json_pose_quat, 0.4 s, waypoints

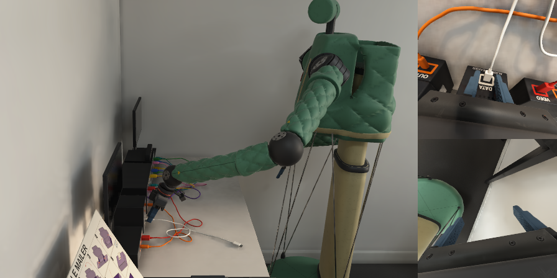R 246 -225 -5, 33 -15 -93, 68 -65 35, 110. L 780 545 47, 44 8 -90, -17 99 0, 33. Base. Camera 413 2043 889, 9 -95 -31, -99 -11 4
{"right": {"position": [0.246, -0.225, -0.005], "rotation": [0.139, 0.900, 0.395, 0.121], "gripper": 0.110}, "left": {"position": [0.780, 0.545, 0.047], "rotation": [0.227, -0.084, 0.970, 0.020], "gripper": 0.033}, "base": [0.000, 0.000, 0.000]}

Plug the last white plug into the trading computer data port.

{"right": {"position": [0.247, -0.225, -0.005]}, "left": {"position": [0.774, 0.544, 0.057], "rotation": [0.228, -0.083, 0.970, 0.019]}}
